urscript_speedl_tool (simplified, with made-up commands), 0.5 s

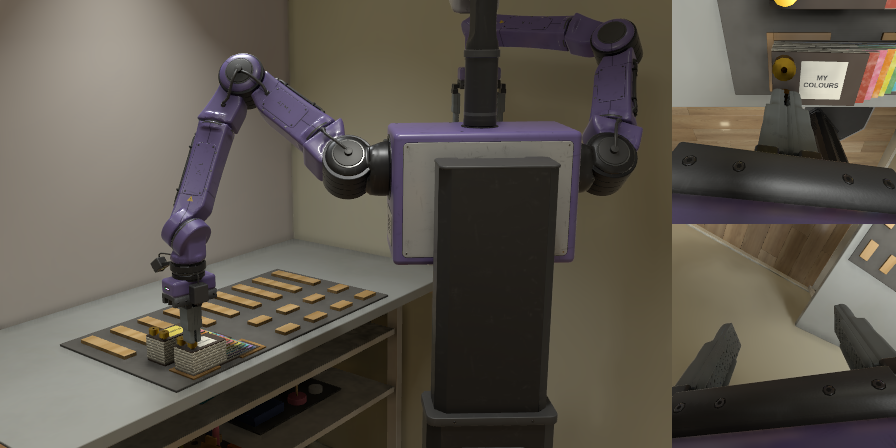R 338 217 1935, 0 100 0, -100 0 -1, 94. L -292 588 1494, 0 100 0, 76 0 65, 3. Base. Camera 678, 0 24 97, 100 1 0

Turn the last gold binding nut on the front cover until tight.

right: speedl(in_tool([0.000, 0.000, 0.000, 0.00, 0.00, 0.00]), a=5)
right: rq_move(0)
left: speedl(in_tool([-0.001, -0.001, 0.000, 0.00, 0.00, 2.01]), a=5)
left: rq_move(237)
set_base([0.000, 0.000, 0.000])
